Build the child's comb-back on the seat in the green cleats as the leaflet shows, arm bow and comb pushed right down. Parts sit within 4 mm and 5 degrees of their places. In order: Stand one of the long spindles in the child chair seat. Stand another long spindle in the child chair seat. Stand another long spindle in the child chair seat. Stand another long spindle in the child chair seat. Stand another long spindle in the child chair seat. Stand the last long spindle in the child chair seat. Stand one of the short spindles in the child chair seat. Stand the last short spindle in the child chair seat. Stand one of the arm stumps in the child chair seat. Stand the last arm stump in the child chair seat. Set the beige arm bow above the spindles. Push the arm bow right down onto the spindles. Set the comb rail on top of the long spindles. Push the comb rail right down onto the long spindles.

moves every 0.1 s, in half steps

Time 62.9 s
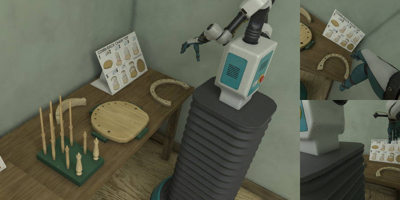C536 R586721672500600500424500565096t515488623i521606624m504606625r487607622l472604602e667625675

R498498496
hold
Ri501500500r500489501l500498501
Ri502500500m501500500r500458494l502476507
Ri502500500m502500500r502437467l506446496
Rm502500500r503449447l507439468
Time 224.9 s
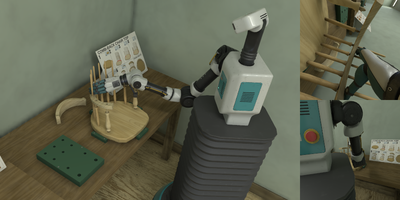C536 R458764625426548548443494418096t503469610i513628609m502627612r488626609l470622587e582754611

R503534497
hold
hold
R503534497502504493500
R503536494502506493500
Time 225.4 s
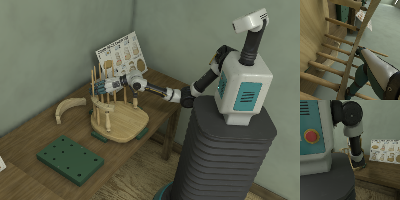C536 R458764625428548549442495419096t501469609i513628608m502627612r488626609l470622587e582754610

R503538494500508494500
R503542494500508494500
hold
hold
hold
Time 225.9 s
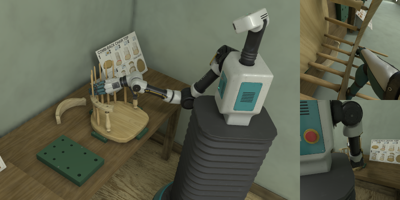C536 R458765625429548551439494421096t499469609i512628608m501627612r488626609l470622587e582754608

R500538500
R499538501
R496538504
R496538504
hold
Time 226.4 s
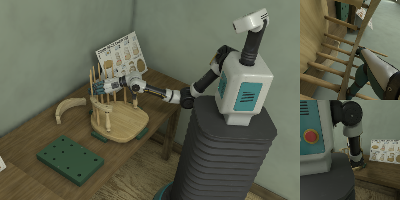C536 R457765625429548552439494421096t499468609i512629608m501627612r488626609l470622587e581754608

Ri509496503
Rt516501503
Rm503498501
Rt516505506i509494505m503497501
R501530501t515509508i508492506m503496502
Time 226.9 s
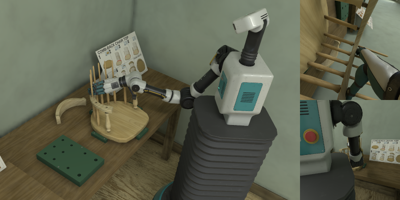C536 R457765625429548552439494421096t499468608i512628608m501626612r488626609l470622587e581754608

R500518503t515513510i508490507m503495502
R497504503
R497494503t514511508
R499486501t512507506i506492506m502497502r500492506l501493507
R499478501t509502502i505496503m501500501l501495505
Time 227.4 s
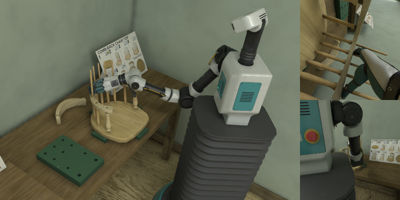C536 R457762626431550552438497422096t510475615i518620614m504621614r488622612l471620590e580754608

R503468497l500501499
R507460493l500501499
R526458481t501492495i501506497m500504498r500508494l499503497
R554468464t501490494
R560478462t501493496
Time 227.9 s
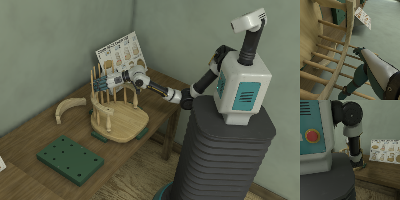C536 R464754622431550552438497422096t515468611i521625612m504625613r488626609l471622588e583755607

R536488478t500499499i500501499m500502499
R510494493
hold
hold
hold
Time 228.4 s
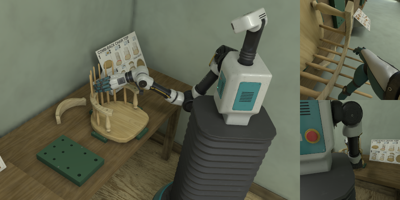C536 R466754620431550552438497422096t515468611i521625611m504626612r488627608l471622588e586756604

hold
R502496496
hold
R500498497
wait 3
Ri500499501
Rt500504504i501495505m500497503r499491504l500499502
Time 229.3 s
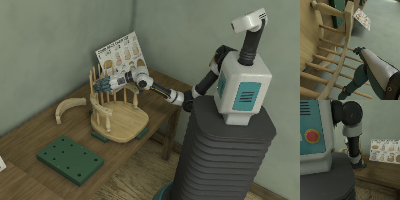C536 R466754620431550552438497422096t515468611i521625611m504626612r488627608l471622588e586756604

Rt502510508i502488509m501491507r499457507l501478515
Rt502516510i502486510m502484510r501422484l505442515
Rt502516508i501486508m502484509r502429459l508423485
Rm501489506r503460454l506443458
Rr501490475l503476460
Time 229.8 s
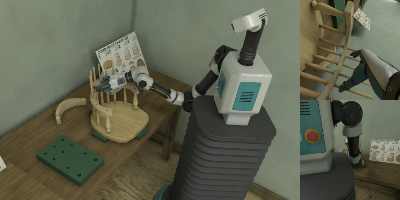C536 R466754620431550552438497422096t517486622i523608623m506608624r489542577l478542581e586756604

Rl501497483
Rr500500498
Rr500500498l501500498
hold
Rr500500498
Rr500500498l500500498
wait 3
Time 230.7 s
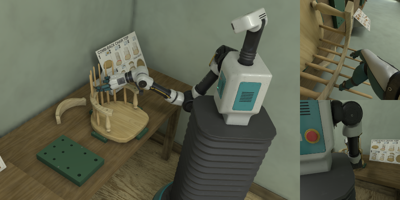C536 R466754620431550552438497422096t517488623i523606624m506607625r490540566l479539560e586756604

hold
hold
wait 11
R523462498t498513502i500487501m500490500
R544428501t498516502i500484501m500487500
R558410501i501486500m500488500
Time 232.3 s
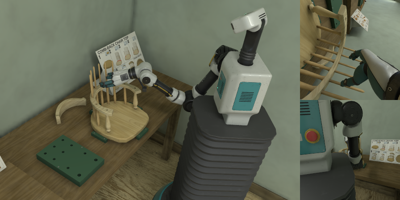C536 R471745620431550552438497422079t516500624i523592625m506596625r490540566l479539560e587757605

R559414503t499508500i501488500m500488500
R561416501t500505500i500487500m500488500
R558422498t500505500i500487500m500488500
R538448497t500509500i500495500m500488500
R516478499t500510500i500496500m500495500
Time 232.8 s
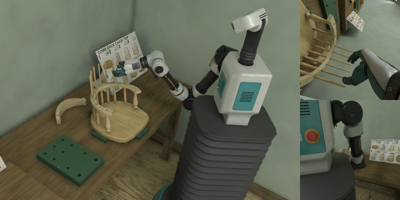C536 R484729620431550552438497421051t515511625i524577625m506578625r490540566l479539560e587756609

Rt500510500m500495500
R500498497t500503500i500496500r500500499
Rt501519496i499488498m500488497r500500497l500501498
Rt500508498i500496499m500496499r500500499l500500499
Rt500499500i500503501m500502501r500500501l500500501 B501502499
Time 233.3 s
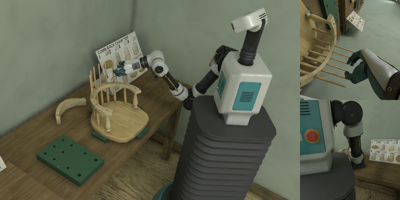C536 R484729620431550552438497422027t516528623i523569624m506570624r490540565l478539558e587756609

B505506498
Ri500504501 B511513496
B518520493
Rt500499500l501500500 B524527490
B530533488
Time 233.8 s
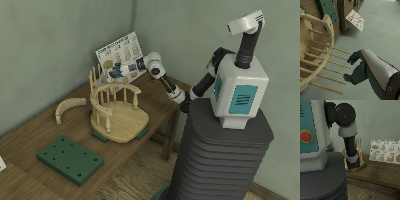C536 R478729614432550554436497423040t515520624i524574626m506575626r490540566l479539560e582756600

B534538486
B538543485
B542548483
B546551482
B548553480
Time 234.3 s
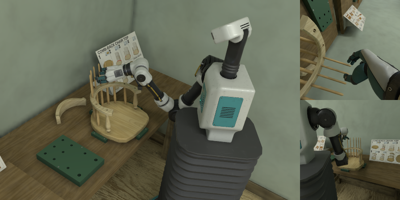C536 R461729598435550558432497427040t515520624i524574626m506575626r490540566l479539560e565756580

B549554480
B549555480
B550555480
B548553481
B547552481
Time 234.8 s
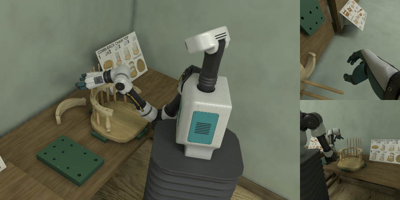C536 R440729581440550562427497432040t515520624i524574626m506575626r490540566l479539560e543756556

B544548482
B540544484
B536541485
B531535487
B526530489
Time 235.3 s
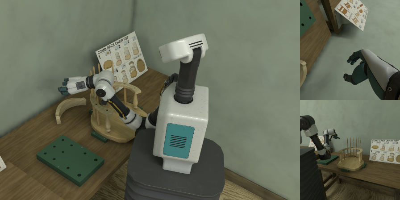C536 R424729569443550566423497436040t515520624i524574626m506575626r490540566l479539560e524756538

B521523492
B514516495
B508509497
hold
hold
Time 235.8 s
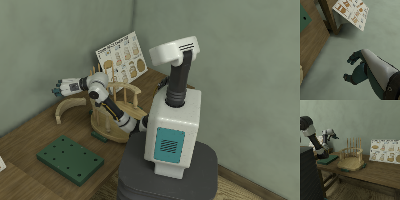C536 R419729566444550566422497437040t515520624i524574626m506575626r490540566l479539560e518756532

hold
hold
hold
hold
hold
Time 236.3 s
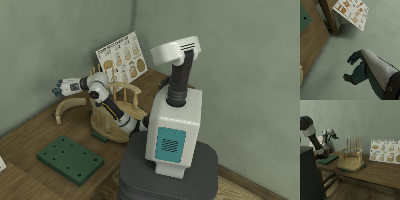C536 R419729566444550566422497437040t515520624i524574626m506575626r490540566l479539560e517756532

R503496499
hold
hold
hold
R501506496e502508504
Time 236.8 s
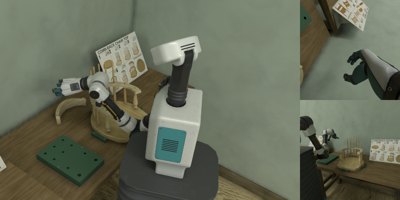C536 R419729566444550566422497437040t515520624i524574626m506575626r490540566l479539560e517756532

R499524497e501526506
R501544498e503544507
R501554498e504552508
R501552498500500500500e504552505
R500546497e501550506
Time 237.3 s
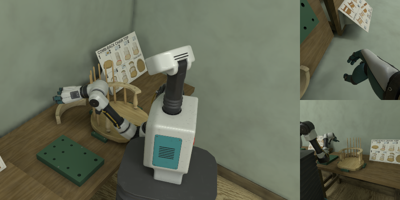C536 R419742566445550566422497437040t515520624i524574626m506575626r490540566l479539560e519766532

R501540498e499548509
R502534497e495546511
R502520497e488542514
hold
R501494498
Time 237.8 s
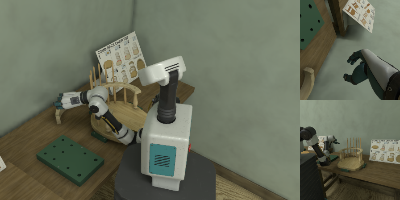C536 R419748566444550566422497437040t515520624i524574626m506575626r490540566l479539560e516777534

hold
hold
hold
R484514526495514497500
R468530553491526491500
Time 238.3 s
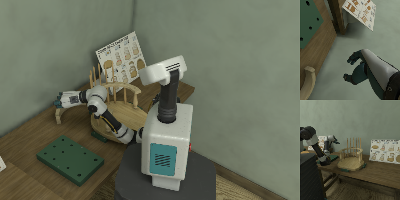C536 R417750570449553568419497442040t515520624i524574626m506575626r490540566l479539560e516776534

R461538570490534490500
R465536568490536490500
R469534566489536492500
R471534565487536494500
R474534565487534494500
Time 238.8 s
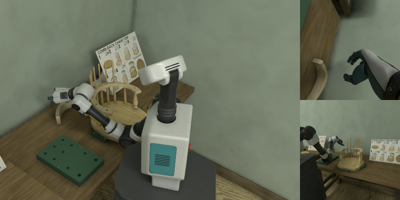C536 R410760588476563573405499469040t515520624i524574626m506575626r490540566l479539560e506771538

R478532563487534494500
R481530562488536496500
R482532561488536496500
R483532559487534498500
R486530559487534498500
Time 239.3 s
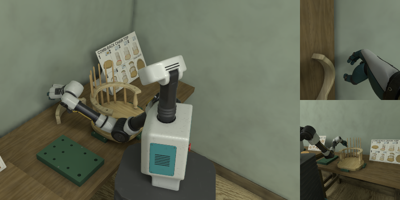C536 R405770604500573569400501499040t515520624i524574626m506575626r490540566l479539560e496765543

R490528556487534498500
R491528555486534500500
R491528552484534501500
R492530553486536502500
R494528550486534502500
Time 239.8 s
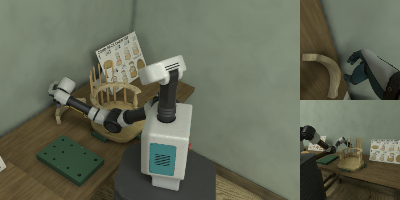C536 R404778618520581555405503530040t515520624i524574626m506575626r490540566l479539560e486755548

R497528549486534502500
R498526548487534505500
R499526543487532505500
R502516526491520503500
hold
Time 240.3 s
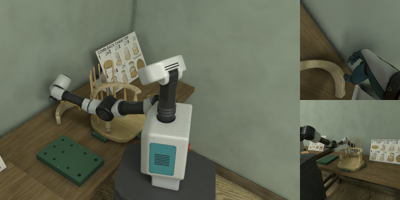C536 R403785627529587540414505551040t515520624i524574626m506575626r490540566l479539560e477740552

hold
hold
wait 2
R504496498
hold
hold
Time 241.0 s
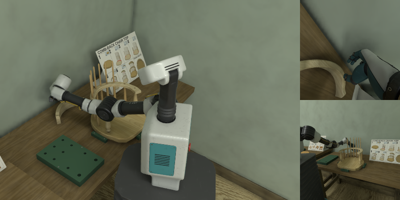C536 R403785627529587540414505551040t515520624i524574626m506575626r490540566l479539560e477740552

hold
R509514494502498501500
R515532489
R519544487500496500500
R512536489
R509534494
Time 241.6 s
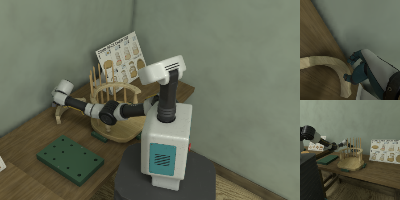C536 R406793626528587541413504549040t515520624i524574626m506575626r490540566l479539560e481746551

R505532496t500505500i500494500m500494500
R501520498
R501508498i500494500m500494500
Rt500503500i500494500m500494500
Rt500503500i500494500m500494500
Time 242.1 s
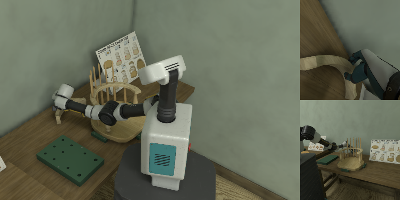C536 R406798626528587541413504549028t515525624i524567626m506567626r490540566l479539560e480746551

R502494497t500503500i500494500m500494500
Rt500504500i500494500m500494500
Rt500504500i500494499m500494499
Rt500504500i500493499m500494499
Rt500504499i500497499m500498499r500500499
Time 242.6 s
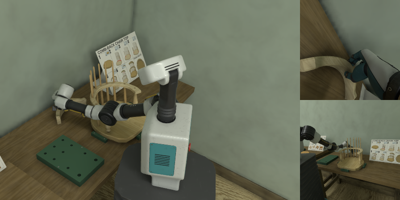C536 R406798626528587541413504549017t515527625i524559626m506560626r490540566l479539560e480746551

Rt501512496i499495498m500495497r500500497l500500498
Rt502520494i498492497m500492496
Rt502520494i498491497m500491496r500500497l501500497
Rt502520494i498490497m499490496r500500497l501501497
Rr500500497
Ri498489496r500500497l500500498
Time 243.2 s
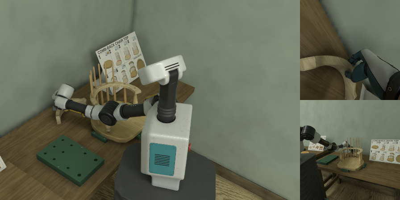C536 R406798626528587541413504549015t515529624i524559626m506559625r490540561l479540555e480746551

R501482498r500500497l500500498
R500458500
R496436502m500491496r500501497l500501498
R496428502
R496440499
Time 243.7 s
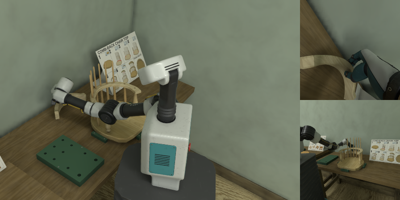C536 R405787626527587541413504549015t516529624i524558625m506558625r490541557l478541553e480745552

R500468497t501521493m500492496r500501499l500501498
hold
hold
Rt500521493r500501499
R504488498
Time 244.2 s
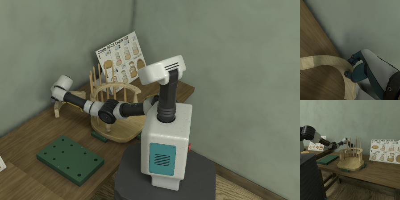C536 R405785626528587541413504549015t516529624i524558625m506558625r490542556l478541551e479744552

R510464507498504499500
R517436517498510496500
R521418522497512498500
R523422519497510498500
R516448511498506499500
